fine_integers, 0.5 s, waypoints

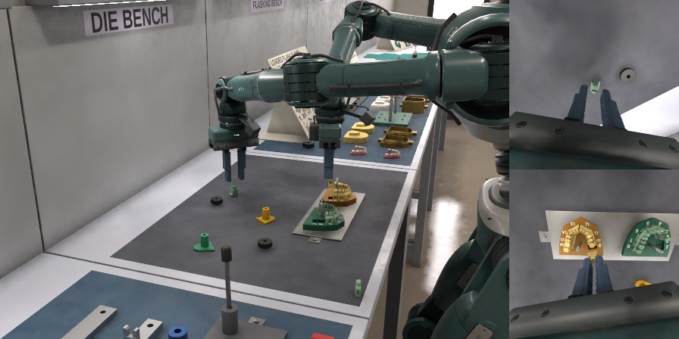R 362 30 943, -1 1 -100, -24 97 1, 7. L 587 51 916, 0 0 -100, 74 67 -1, 22. Base. Camera 100 1180 1355, 34 -88 -33, -93 -36 -1
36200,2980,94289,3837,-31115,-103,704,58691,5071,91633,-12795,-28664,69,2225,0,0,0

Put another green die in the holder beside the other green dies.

36175,2980,93650,3835,-31093,-78,5,58829,5108,90749,-12616,-28747,-25,2225,5,-8,-1
